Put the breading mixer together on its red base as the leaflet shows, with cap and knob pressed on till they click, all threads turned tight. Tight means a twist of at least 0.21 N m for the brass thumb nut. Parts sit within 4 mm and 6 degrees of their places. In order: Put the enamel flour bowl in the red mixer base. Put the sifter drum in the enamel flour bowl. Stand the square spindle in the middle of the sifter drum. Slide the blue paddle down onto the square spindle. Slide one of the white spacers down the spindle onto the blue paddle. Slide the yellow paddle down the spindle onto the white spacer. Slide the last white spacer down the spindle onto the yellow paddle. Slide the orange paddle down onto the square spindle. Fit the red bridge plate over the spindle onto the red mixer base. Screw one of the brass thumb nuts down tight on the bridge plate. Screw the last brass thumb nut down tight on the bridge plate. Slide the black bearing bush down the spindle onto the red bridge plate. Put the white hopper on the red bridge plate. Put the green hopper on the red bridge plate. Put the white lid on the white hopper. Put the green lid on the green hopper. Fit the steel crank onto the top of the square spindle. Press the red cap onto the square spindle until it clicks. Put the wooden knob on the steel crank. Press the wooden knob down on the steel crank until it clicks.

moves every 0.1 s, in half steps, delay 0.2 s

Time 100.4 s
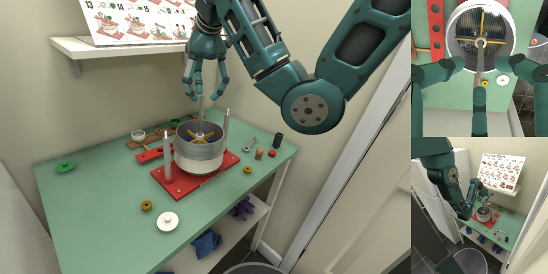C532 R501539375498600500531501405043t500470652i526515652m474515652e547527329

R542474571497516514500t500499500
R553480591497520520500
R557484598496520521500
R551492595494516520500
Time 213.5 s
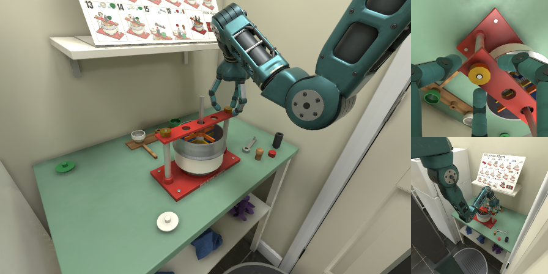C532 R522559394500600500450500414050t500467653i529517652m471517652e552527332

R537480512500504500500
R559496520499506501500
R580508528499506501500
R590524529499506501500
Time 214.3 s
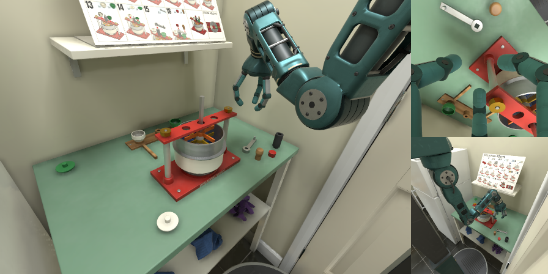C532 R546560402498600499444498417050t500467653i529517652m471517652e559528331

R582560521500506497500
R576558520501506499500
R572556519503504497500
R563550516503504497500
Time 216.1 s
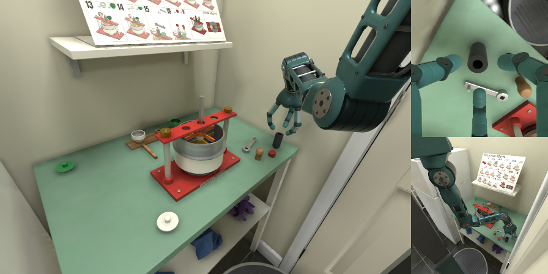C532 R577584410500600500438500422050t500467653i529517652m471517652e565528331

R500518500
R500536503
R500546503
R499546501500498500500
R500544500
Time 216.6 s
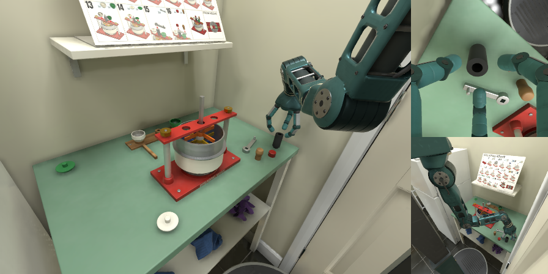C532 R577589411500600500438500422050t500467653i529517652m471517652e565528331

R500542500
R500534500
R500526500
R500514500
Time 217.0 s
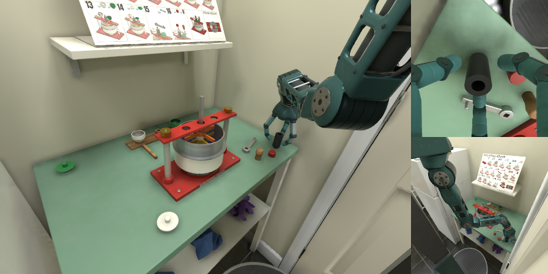C532 R577598411500600499438499421050t500467653i529517652m471517652e565528332

hold
hold
hold
Rt500506500i497498501m504498500
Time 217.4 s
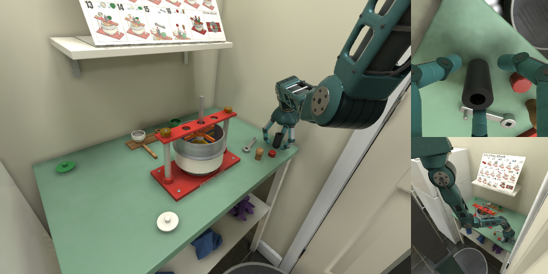C532 R577600411500600500438500421050t500467653i529517652m471517652e565528333

hold
Rt500506500i496498500m504498500
Rt500506500i495497500m504498500
Rt500506500i495497500m504498500
Rt500506500i495497500m504498500
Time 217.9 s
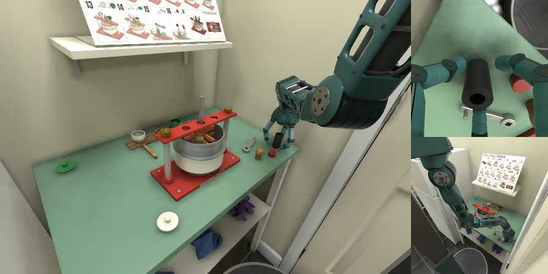C532 R577600411500600500438500421038t500474653i525514653m476514652e565528333

Rt500506500i495497500m504498500
Rt500506500i495497500m504498500
Rt500503500i495497500m504497500
Rt500504498i496498498m504498498
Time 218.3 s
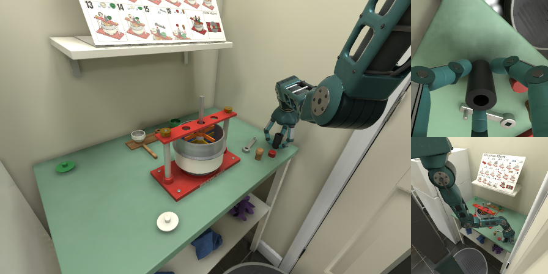C532 R577600411500600500438500421027t500481653i519511653m479512653e565528333

Rt500510495i489493494m511493494
Rt500516492i482489489m518489490
R499492501t500517491i480488488m521488488
R499476501m520488489
R492460497500498500500t500516492
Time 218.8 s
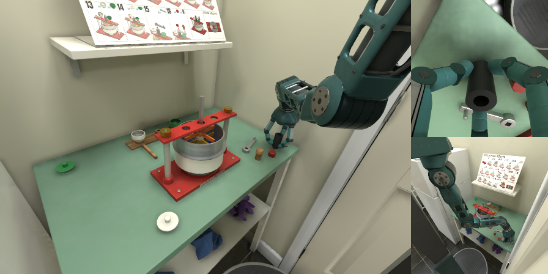C532 R577600411500600500438500421023t500483652i518510652m481511652e565528332

R479450490499492499500
R462440481499486499500
R445428475497480500500
R434424473497474500500
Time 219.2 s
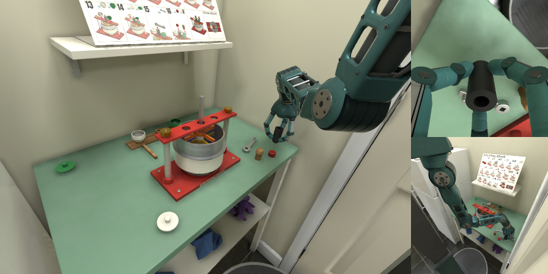C532 R573590409501600500442500418023t500483652i518510652m481511652e564528329

R428422470497472500500
R428424467497472500500
R427424468496470501500
R424428468494468500500
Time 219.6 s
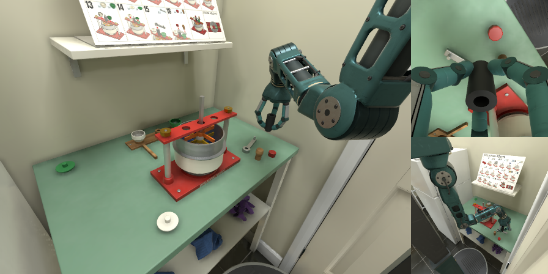C532 R559573403502600499459500409023t500483652i518510652m481511652e563529324

R423430467496466501500
R423430464496464501500
R423430464499464501500
R423430464499464501500
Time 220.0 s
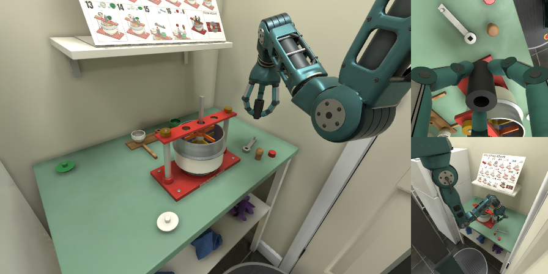C532 R543558395502600497482498402023t500483652i518510652m481511652e561529324

R423430464499466501500
R421432463497466503500
R420434461499464504500
R418440460500464503500
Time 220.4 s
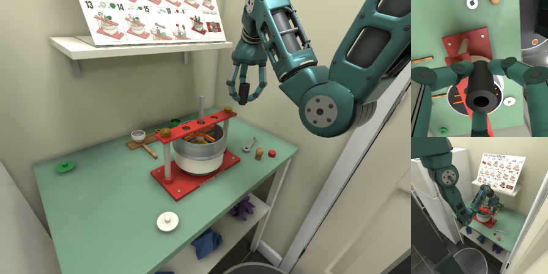C532 R527544387502600498507498400023t500483652i518510652m481511652e556528329

R417448458500464503500
R421464460500468503500
R428480461500472503500
R442494467500478503500
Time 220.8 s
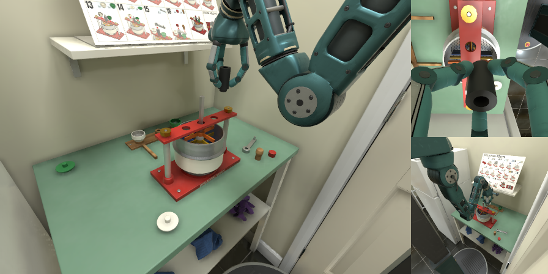C532 R510533379501600499532499405023t500483652i518510652m481511652e547526334

R458498477499482501500
R473500487499488501500
R489500494
hold
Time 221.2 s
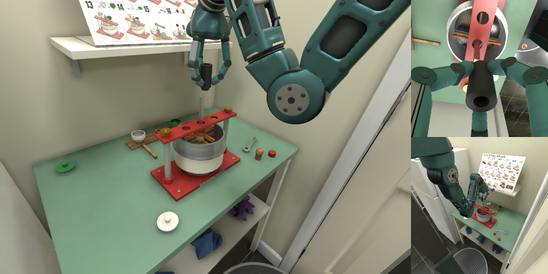C532 R500533373501600499545499411023t500483652i518510652m481511652e543525333

R500500500
hold
R500500503
R499500507
R498500510
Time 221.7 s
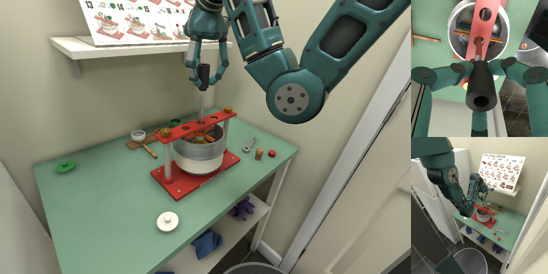C532 R500533373500600499545499411023t500483652i518510652m481511652e543525333

hold
hold
hold
R499512496
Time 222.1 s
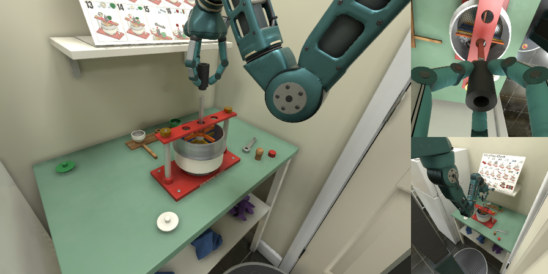C532 R500533375500600499545499411023t500483652i518510652m481511652e542525334

R499524493501500501500
R500526494
R500520497
R500518500
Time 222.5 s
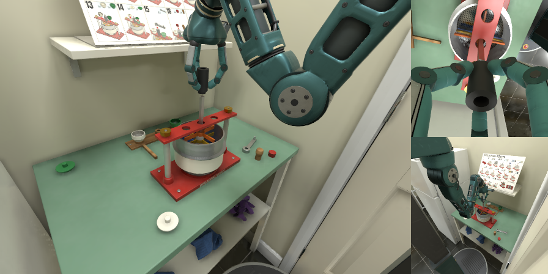C532 R500537374500600500545500411023t500483652i518510652m481511652e545526331

R499522501
R501536501
R501550501
R503558503
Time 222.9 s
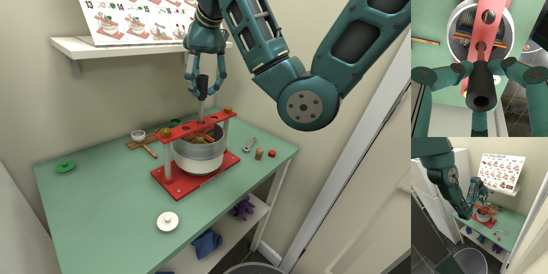C532 R500542374500600500545500411023t500483652i518510652m481511652e548527329

R503560503
R503552503
R501538501
R500522500i480490489
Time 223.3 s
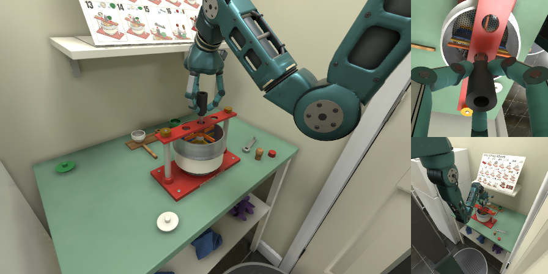C532 R500554374500600499545500411023t500483652i518510652m481511652e554528325

Ri480490489
R500500500i480490489
Ri480490489
Ri480490489
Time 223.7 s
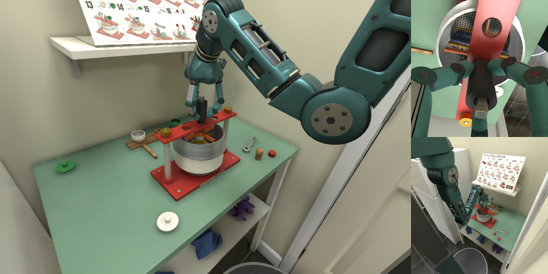C532 R500556374500600500545500411023t500483652i518510652m481511652e556529324

R500504500i480490489
R500508500t500515493i480490489
R500512500i480490489
R500512500499500501500i480490489
R501512501i480490489
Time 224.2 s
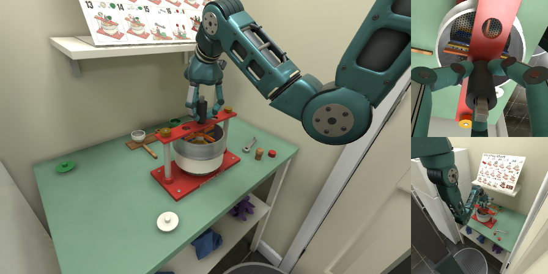C532 R500558374500600500545500411023t500483652i518510652m481511652e556529323

Ri480490489
R500502500i480490489
Ri480490489
Ri480490489
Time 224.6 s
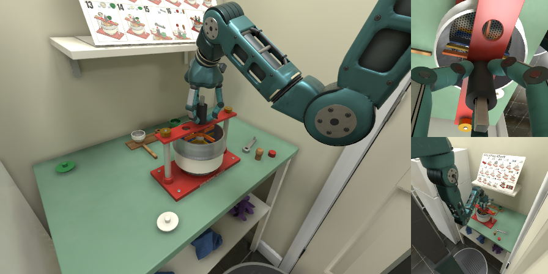C532 R500559375499600499545500411023t500483652i518510652m481511652e557529323

Rt500512494i483492491m517490491
Rt500505498i493497497m507496497
R500500500t500499500i501500500m499500500
R500498500t500499500
R500496500t500498500i501501500m499501500
R500476500t500498500i502501500m498501500
R500452500t500494500i504502500m496502500
R499430501t500488500i509505500m491505500
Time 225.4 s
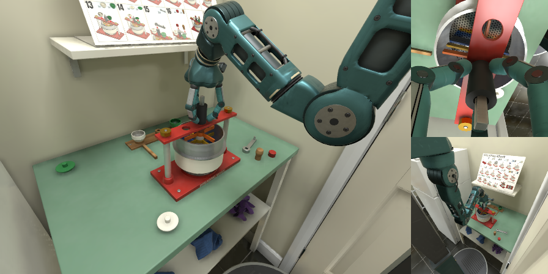C532 R500557374499600499545499411029t500480653i520512652m479512652e556529323

R500420500t500484500i513507500m487507500
R499426501t500484500i514508500m486508500
R494440497500500500500i509505500m491505500
R475452488503498503500m497502500
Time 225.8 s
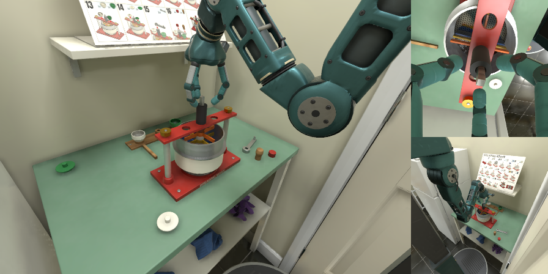C532 R500542375499600499545500411058t500463653i532518653m466519653e549527329

R451458478506496506500
R430468471507496507500
R422478470508494509500
R431490475510492510500
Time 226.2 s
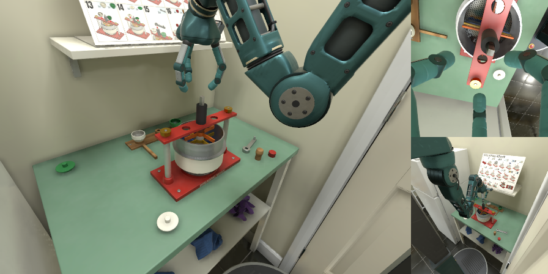C532 R491533371495600503547505412067t500458653i536521653m463521652e541525331

R445496484508494509500
R469500491504496507500
R490500498
hold
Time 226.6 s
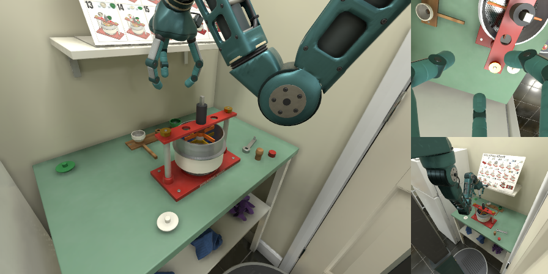C532 R479532367489599508550513414067t500458653i536521653m463521652e537524329

hold
hold
hold
R500504500
